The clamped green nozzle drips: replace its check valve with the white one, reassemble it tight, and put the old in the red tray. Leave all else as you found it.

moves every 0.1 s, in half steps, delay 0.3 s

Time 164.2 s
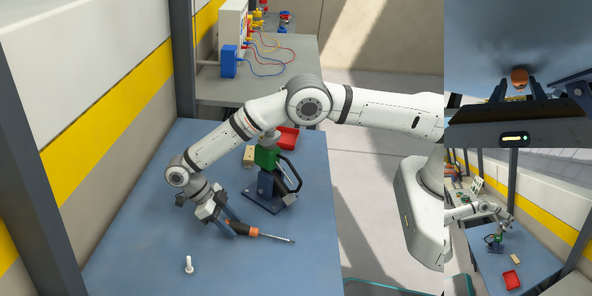C533 R510680424565574483525500597048e548583429

R504398536504514517500
R507398541506516520500
R507400543508516520500
R507400543508514518500
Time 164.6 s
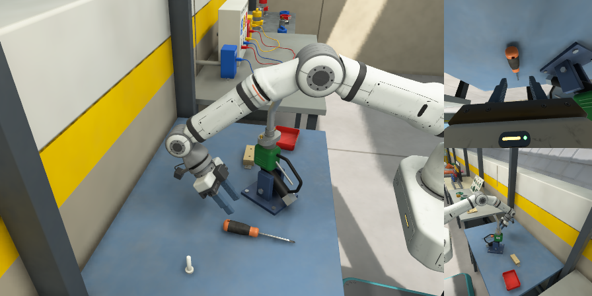C533 R509661430556581481532500595048e554563432

R507400541508514518500
R507402543510516519500
R508400543510516519500
R510400543510516517500
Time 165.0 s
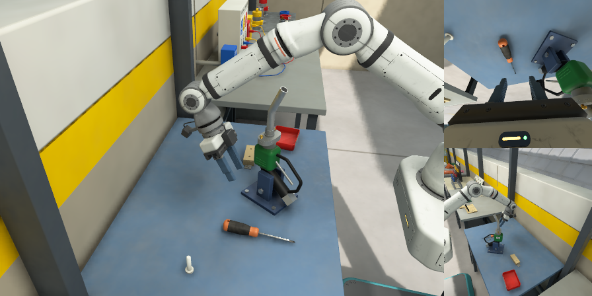C533 R511640438542589480543501590048e566543436

R515400542510514517500
R525404541512514517500
R534406541512516519500
R544410539512516517500
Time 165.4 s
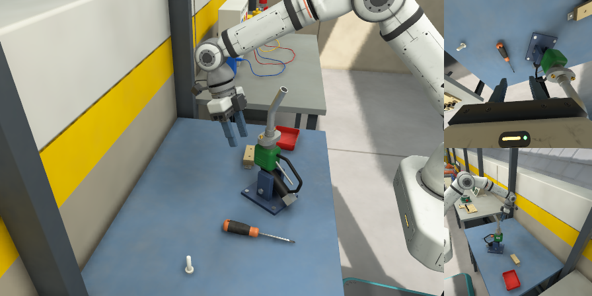C533 R513619447528595483553500585048e580528437

R553414537512516517500
R564418535515516516500
R568424534515516516500
R568442532513514513500
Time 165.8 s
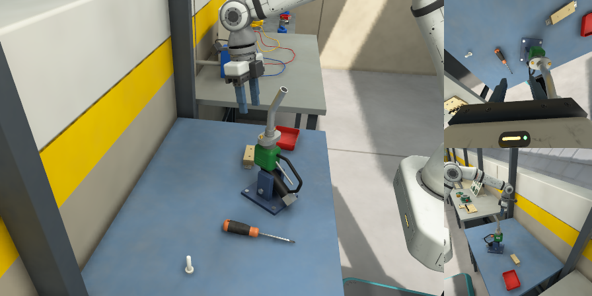C533 R521601455513599489562500578048e599514436

R561464529511512513500
R539496519508508508500
R517522508
R501524502
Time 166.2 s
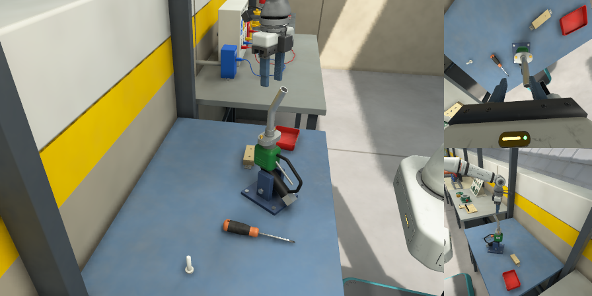C533 R535589462501600498570501572048e619506432

hold
hold
hold
R498500500500502500500
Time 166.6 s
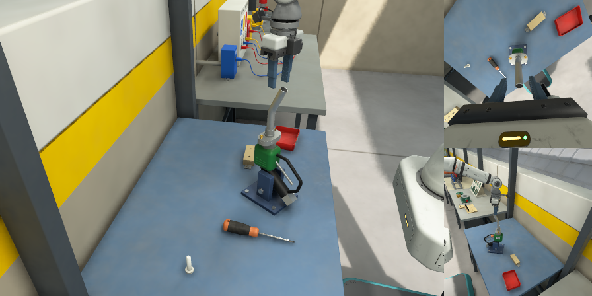C533 R537592463500600500571500571048e620505431

hold
hold
R500524500500498500495
R500550500500498500491
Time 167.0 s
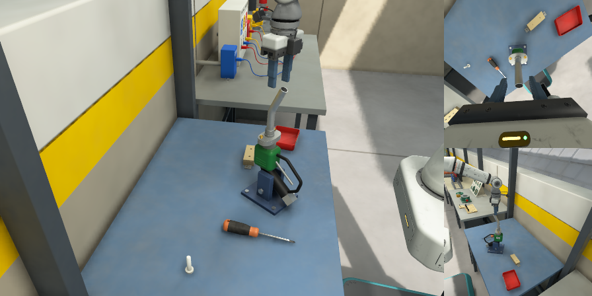C533 R537592463500600500571500570048e620505431

R500566500500498500500
R502568499500498500490
R502560499
R500548500502498500500
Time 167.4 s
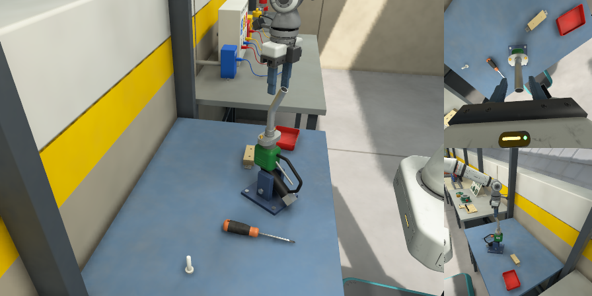C533 R537600463500600500571500571039e618506432

R500526500
hold
hold
R500500500500500502464
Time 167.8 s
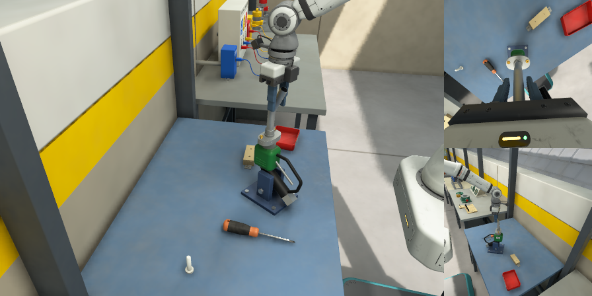C533 R538610463500600500570499572036e614507434

hold
hold
hold
R500498500
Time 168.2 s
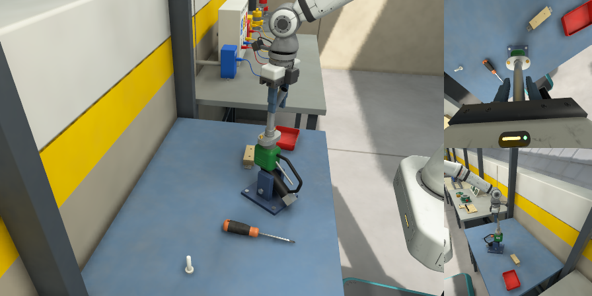C533 R538610463499600500570500572025e615507434

hold
hold
hold
R500498500
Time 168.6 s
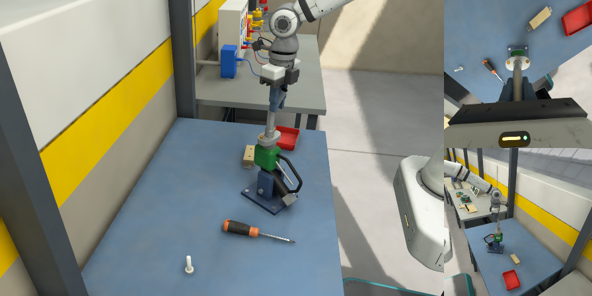C533 R538610463499600500570500572020e615507434

R500494500
R500492500
R500490500
R500492500
hold
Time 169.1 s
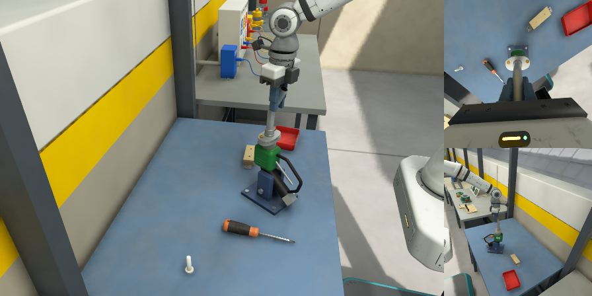C533 R538609463500600500570500572020e615507433

hold
hold
R500476500
R496456499
R476464498
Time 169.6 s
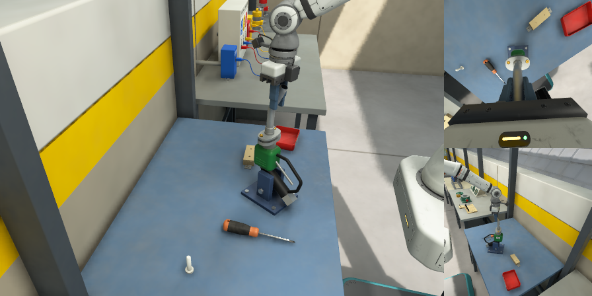C533 R538608463499600500570500572020e615507433

R449494500
R424532501
R418558501
R424580499
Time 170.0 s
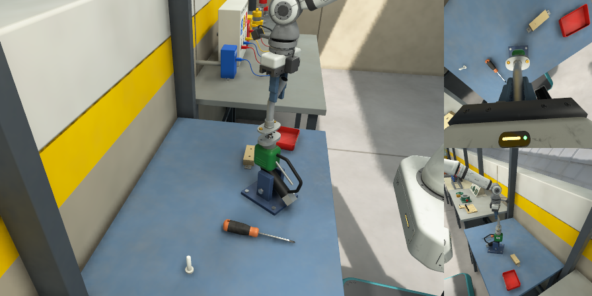C533 R534602463499600500570500572020e613508434

R430594500
R443600499
R449618500498500500500
R461624499
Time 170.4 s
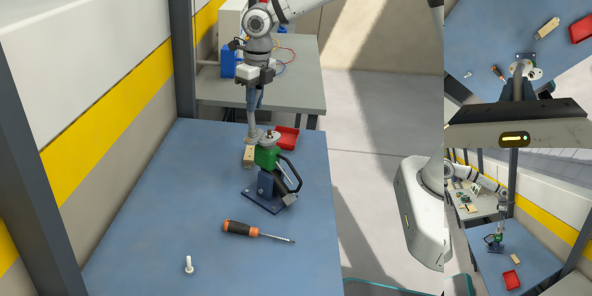C533 R518613463500600501570500572021e596516437

R470618497
R473590500
R485550501
R498514501
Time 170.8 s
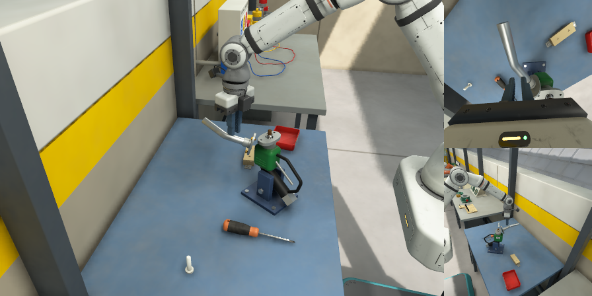C533 R507635463500600500570500572004e581528441

hold
hold
hold
hold
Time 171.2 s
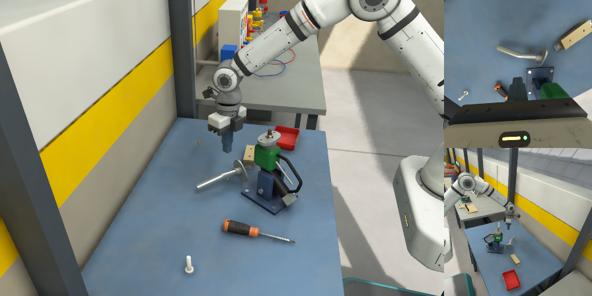C533 R505645463500600500570500572000e577532442

hold
hold
hold
hold
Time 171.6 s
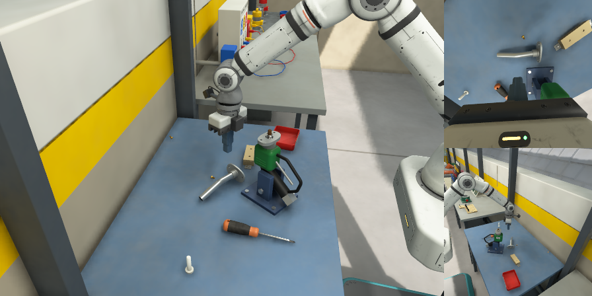C533 R505644463500600500570500572000e577532442

hold
hold
hold
hold
